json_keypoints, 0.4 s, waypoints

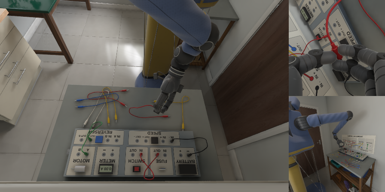R 712 -314 204, 44 -35 -83, -52 65 -56, 0, tips 0 -12 159, 15 11 160, -15 2 157. Base. Camera 961 -482 793, -49 17 -86, 21 97 8
{"arm": {"points": [659.5, -271.3, 303.4, 717.6, -320.1, 209.9, 707.2, -307.1, 198.8], "thumb": [0.0, -12.0, 158.6], "index": [15.2, 10.6, 160.3], "middle": [-15.2, 1.7, 157.2]}, "base": [0.0, 0.0, 0.000]}

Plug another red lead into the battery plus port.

{"arm": {"points": [701.1, -250.1, 287.7, 766.0, -299.9, 199.4, 750.6, -295.0, 187.6], "thumb": [0.0, -5.0, 154.6], "index": [15.2, -1.4, 152.3], "middle": [-15.2, 0.6, 157.0]}}
